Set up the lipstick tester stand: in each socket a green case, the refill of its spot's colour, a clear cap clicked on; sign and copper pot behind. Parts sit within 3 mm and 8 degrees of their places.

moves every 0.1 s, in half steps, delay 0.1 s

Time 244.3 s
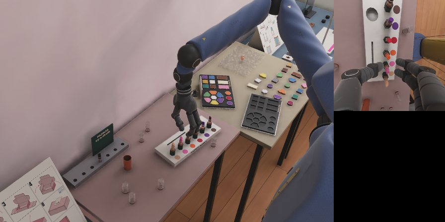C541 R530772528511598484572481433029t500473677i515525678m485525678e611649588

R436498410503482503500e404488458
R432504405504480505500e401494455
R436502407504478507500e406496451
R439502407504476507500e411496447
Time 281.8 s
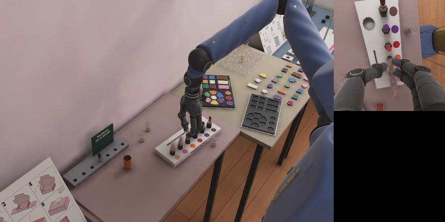C541 R535780535501600492557493418012t500484676i515516677m485520678e621652592

Rt500497499i500503499m500503499
Rt500493500i500507500m500506500
Rt500491501i500509501m500507501
Ri500509501m500507501
Ri500508502m500505501
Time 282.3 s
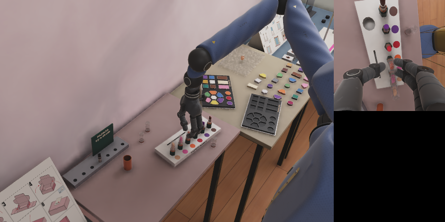C541 R535780535501600492557493418023t500477676i515521677m485525678e621652592

Ri500506501m500504500
R500490497i500500501m500499500
R502476496i500497500m500496500
R493462498
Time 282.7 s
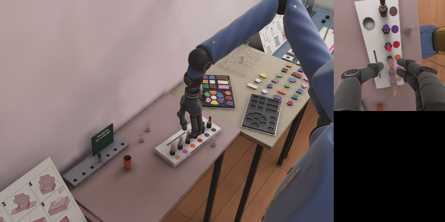C541 R535780535501600492557493418033t500474676i515528678m485530678e621652592

R473452499503498500500
R446458501503494500500
R419480503502492499500e437484475
R403502506502492499500e419494472
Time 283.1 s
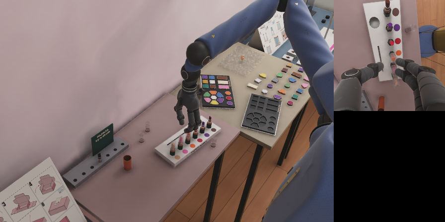C541 R529771535500600493558494419029t500474676i515525678m485526678e619648590

R397510506503490500500e413504472
R400510506504490502500e413508469
R400510506504490502500e417508468
R401512508503490503500e419512467
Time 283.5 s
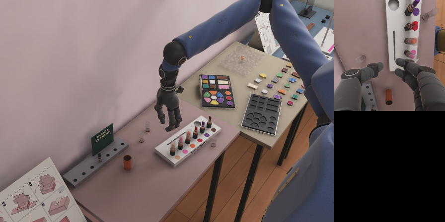C541 R506773537502600494564494423029t500474676i515525678m485525678e596647581

R403516506503490503500e420516465
R416522506503492503500
R439528502504494502500
R463528503
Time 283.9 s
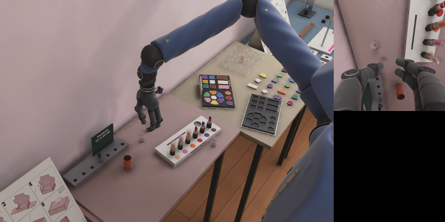C541 R487778539502600495569495428029t500474676i515525678m485525678e581650574

R483524499503498503500
R496518498
R500510497
R500504497
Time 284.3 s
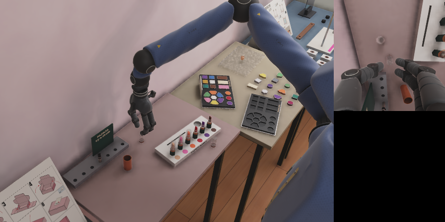C541 R483783539501600497570497429029t500474676i515525678m485525678e579653573

R500500497
hold
hold
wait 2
R502518499
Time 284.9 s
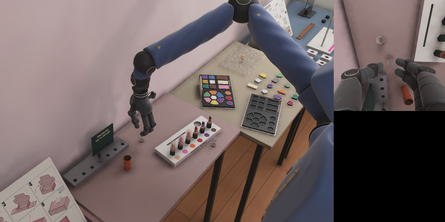C541 R483783539501600497570497429029t500474676i515525678m485525678e579653574

R502536499
R502540499
R499526498
R500512497
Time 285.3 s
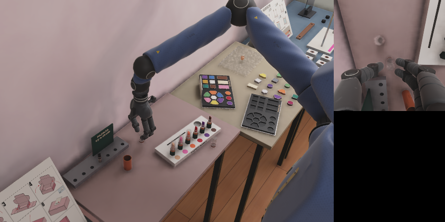C541 R483791539501600497570497429029t500474676i515525678m485525678e577658574

hold
hold
hold
Rt500504500i500495500m500495500
Ri500494500
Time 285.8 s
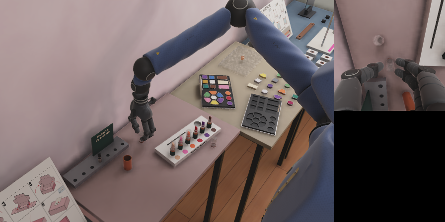C541 R483791539501600497570497429029t500474676i515525678m485525678e577658575

Rt500504500m500495500
Rt500504500i500494500m500495500
Rt500504500i500494500m500495500
Rt500504501i500494500m500495500
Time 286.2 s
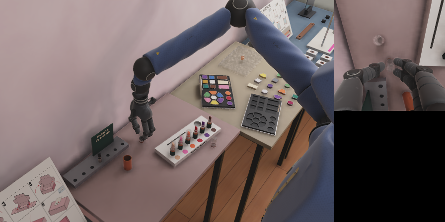C541 R483791539501600497570497429019t500479676i515519678m485520678e577658575

Rt500501501i500494500m500494500
Rt500501499i500498499m500499499
Rt500510496i500492497m500493497
Rt500521491i500486494m500487494
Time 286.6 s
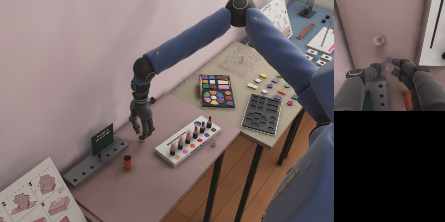C541 R483791539501600497570497429013t500480677i515515679m485516679e577658575

R502494499t500526487i500480491m500481492
R506480498500498500500t500524488e503488497
R514464498500496500500t500524488i500479490m500479491
R540454498500492500500t500523489
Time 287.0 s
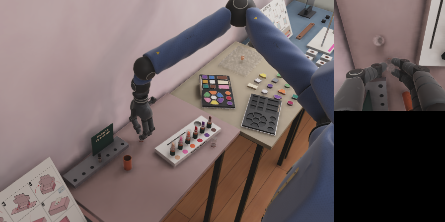C541 R483790540501600497570497429009t500484675i515514678m485516678e578657574

R568452500500488500500
R586454503500484500500
R593456502500482500500e577466526
R596460502500480500500
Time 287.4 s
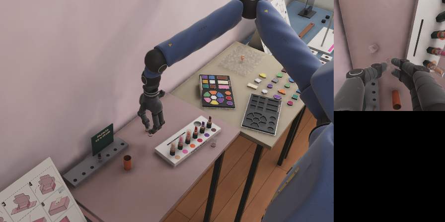C541 R498780540500600497577498436009t500484675i515514678m485515678e594648580

R596460502500478497500
R596460502500478497500
R595458500500480497500e585476520
R598460501499480498500e588476517
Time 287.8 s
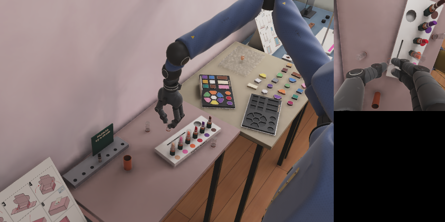C541 R516773541501600497585498447009t500484675i515514678m485515678e607643584

R595460500499480498500
R587466500500484497500
R574476500500488497500
R552492500500490497500
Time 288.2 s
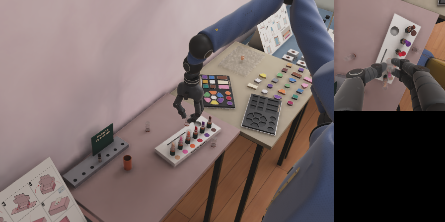C541 R537765542501600497592498460009t500484675i515514678m485515678e630639588

R533508498
R514512498
R503510497
R500504497
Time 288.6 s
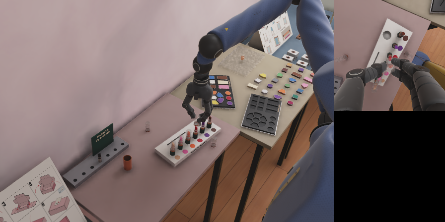C541 R543766543502600497593498463009t500484675i515514678m485515678e633640589

hold
R502498496500498500500
hold
R500498497
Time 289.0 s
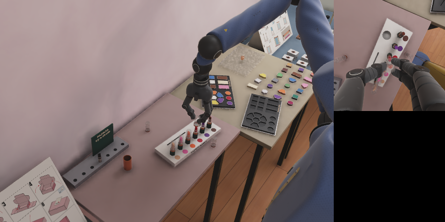C541 R543767543502600497593497463009t500484675i515514678m485515678e632641590

hold
hold
hold
R500508500499500496500e487502498
R500522500498500491500
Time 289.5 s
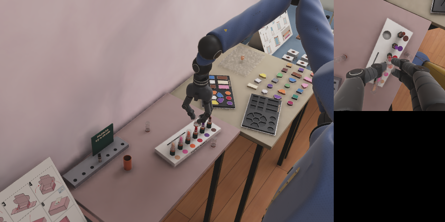C541 R543767543502600497593497464009t500484675i515514678m485515678e632641590

R499532498
R499536498500500497500
R502530499
R502524496e496534514
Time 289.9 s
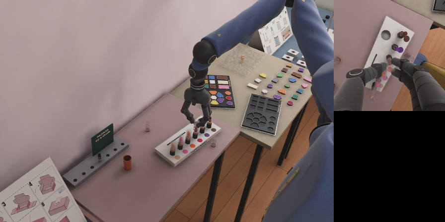C541 R543775543507600496593492464009t500484675i515514678m485515678e627643590

R500514497e501540517
R500510497500504500500e504536517
R502504499500518500500
R502502499500532500500
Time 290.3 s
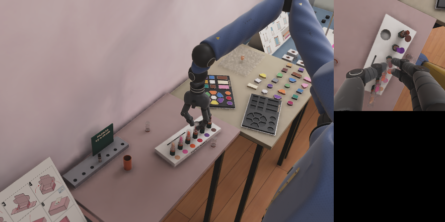C541 R543778543506600496591492459008t500484675i515514678m485515678e627650593

R502500499500538500500
R502500499500540500500
R500498497500542500500
R500500497500542500500
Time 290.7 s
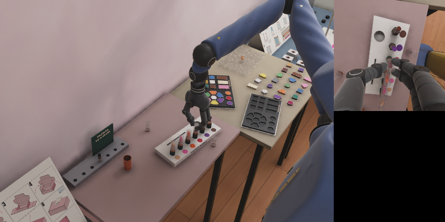C541 R543778543505600494578492438009t500484675i515514678m485515678e629652594

R502500499500540500500e515510505
R503500497500536500500
R503498497501524502500
hold
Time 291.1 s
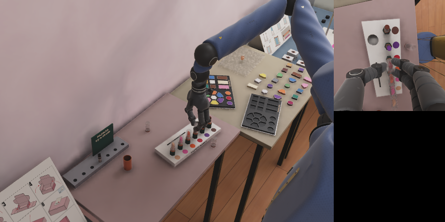C541 R543779543503600493558492419009t500484675i515514678m485515678e631654595

hold
hold
R500500497
R500502497
R500506497
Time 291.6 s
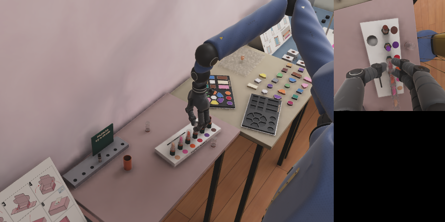C541 R543779543503600493557493418009t500484675i515514678m485515678e632655595

R500508497
R500510497
R500514497
R500516497
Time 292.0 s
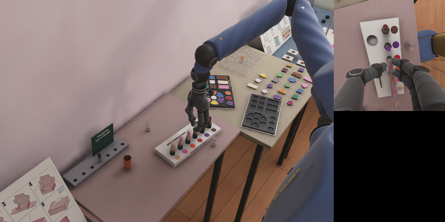C541 R543780543503600493557493418008t500484675i515513677m485515678e631655595

R502518499
R503522497
R500498497
hold
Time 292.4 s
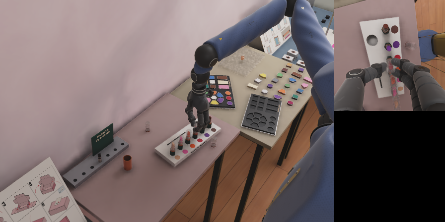C541 R543780543503600493557493418008t500484675i515513677m485515678e631656596

R500502497
hold
hold
hold
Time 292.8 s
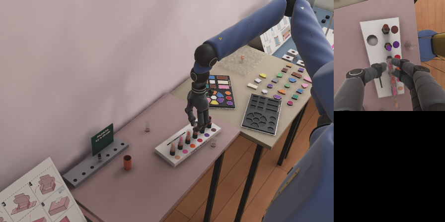C541 R543780543503600493557493418008t500484675i515513677m485515678e631656596

R500498497
hold
R500498497
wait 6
Rt500515494i500488496m500488496
Rt500503499i500498499m500498499
Rt500499500i500501500m500501500
R500498497t500498500i500502500m500502500
Rt500497500i500503500m500503500
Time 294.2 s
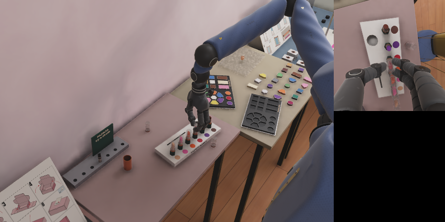C541 R543780544503600493557493418013t500481676i515515678m485518678e631656596

Rt500494500i500508500m500506500
Rt500492500i500510500m500508500
Rt500495500i500510500m500508500
Ri500508500m500506500
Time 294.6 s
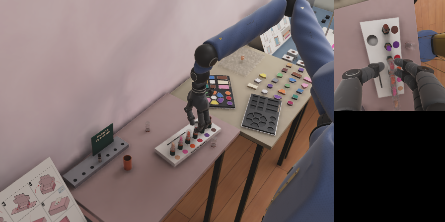C541 R543780544503600493557493418028t500474676i515524678m485525678e631656596

Ri500506500
R500490497i500500501m500499500
R502476496i500497500
R493462498i500496500m500497500
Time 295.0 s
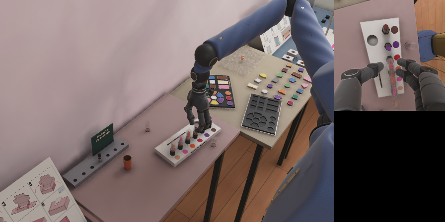C541 R543778543503600493557493418031t500474676i515528678m485527678e632655595

R471454506
R445460513500498500500
R418480518e440484482
R402500521503496500500
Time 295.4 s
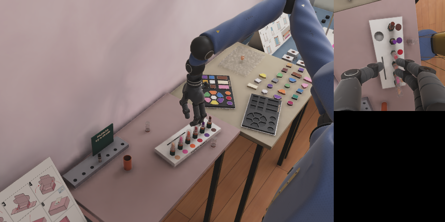C541 R533771546503600493557493418029t500474676i515525678m485525678e625651593

R396510523504496502500
R399512523503496503500
R400508525504496505500e424508478
R402510523e421506472
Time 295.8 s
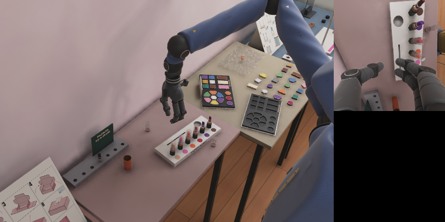C541 R511774551502600494560494420029t500474676i515525678m485525678e608651588

R400512522504498505500e420512471
R409520520503496503500e427520476
R431526517
R457530511503498503500
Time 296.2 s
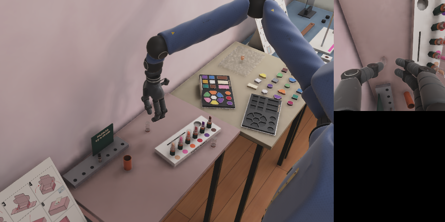C541 R492778556502600495562495422029t500474676i515525678m485525678e592653582

R480528504
R493518501
R499512498
R500508497
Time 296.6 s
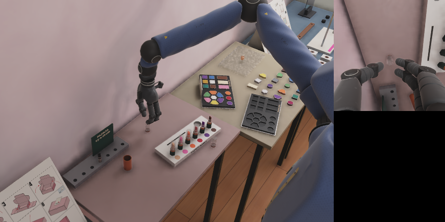C541 R489783557501600496562497422029t500474676i515525678m485525678e589657581

hold
hold
hold
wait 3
R502516499
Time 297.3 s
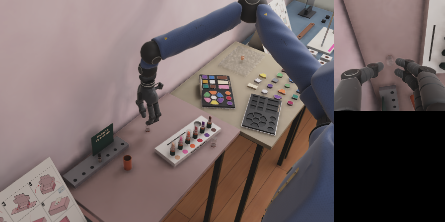C541 R489783557500600496562497422029t500474676i515525678m485525678e589657582

R502536499
R502540499
R500526500
R500512497
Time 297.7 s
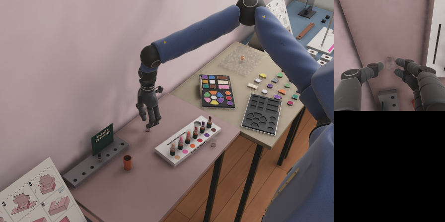C541 R489790557501600496562497422029t500474676i515525678m485525678e588661582

hold
hold
hold
Rt500503500i500496500m500496500
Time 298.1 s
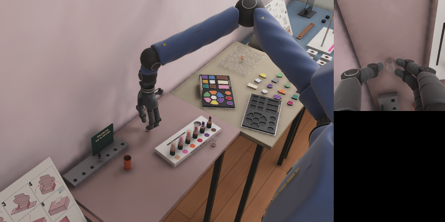C541 R489791557500600496562497422029t500474676i515525678m485525678e588662583

Ri500495500m500495500
Rt500504500
Rt500503501i500495500m500495500
Rt500504501i500495500m500495500
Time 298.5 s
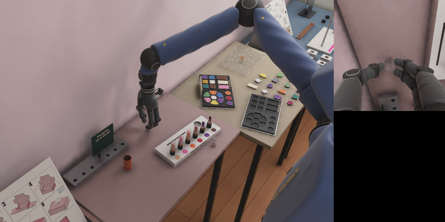C541 R489791557500600496562497422020t500478676i515520678m485520678e588662583

Rt500504500i500495500m500495500
Rt500505500i500495500m500495500
Rt500501500i500495500m500500499
Rt500505498i500497499m500496499
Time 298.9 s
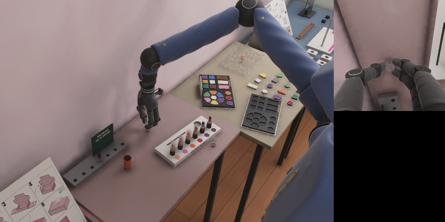C541 R489791557500600496562497422013t500481677i515516678m485516679e588662583

Rt500515494i500490496m500489496
Rt500519491i500487494m500485494
hold
R502494499t500517492i500486494m500485494
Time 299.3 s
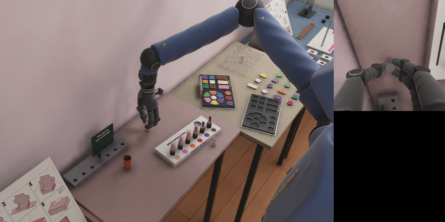C541 R489791557500600496562497422009t500483676i515515678m485515678e588662583

R506478498t500517493e503488497
R515462495501496502500
R543452492501490502500
R573452490500484500500
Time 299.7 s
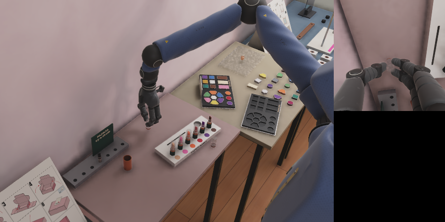C541 R493786557500600497565498424009t500483676i515514678m485515678e593657583

R590454489499480498500t500518492i500486494m500485494
R596458489500476497500t500520491i500484493m500483493e574470519
R597462488500474497500t500523489i500482492m500481492e581468518
R599460487499474498500t500524489i500481492m500480492e587474518
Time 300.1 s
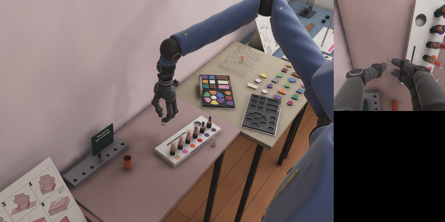C541 R512777555500600497576498435009t500483676i515514677m485515678e610650588

R602460487499474498500e588480517
R600460488500474497500
R599460487500474497500
R597462488500476497500
